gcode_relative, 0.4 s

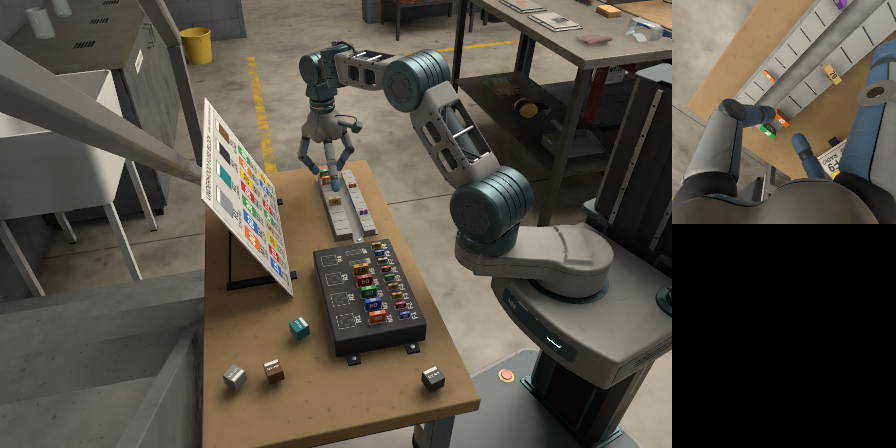R 311 -558 76, 0 1 -100, 96 -28 0, 38, tips 0 -28 157, 124 0 138, 0 29 157, -124 0 138. Base. Camera 760 437 745, -33 -71 -62, -89 46 -5

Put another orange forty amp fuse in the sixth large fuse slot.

G91 G1 X-1.3 Y-2.1 Z-28.3 A0.0 B0.0 C0.0 S38.0
